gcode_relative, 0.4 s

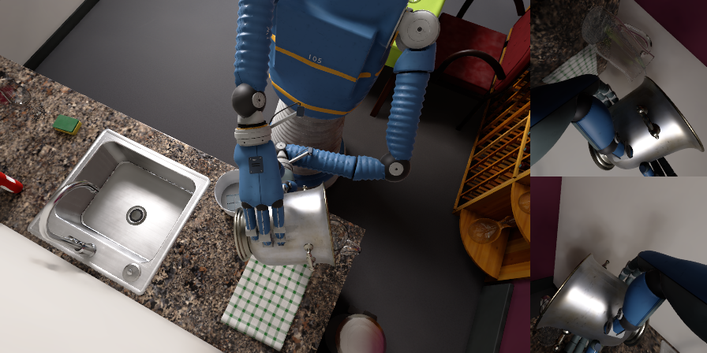R 780 148 1315, 15 27 -95, 87 42 26, 128, tips 26 3 198, 36 157 198, 6 156 199, -22 146 193. L 739 160 1166, 64 12 76, -62 -51 60, 130, tips 25 -3 198, 37 -159 198, 7 -157 199, -22 -145 194. Camera 1021 230 2220, -33 -16 -93, -45 89 1

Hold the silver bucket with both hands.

T1 G91 G1 X0.0 Y0.0 Z0.0 A0.0 B0.0 C0.0 S113.2
T2 G91 G1 X0.0 Y0.0 Z0.0 A0.0 B0.0 C0.0 S114.2
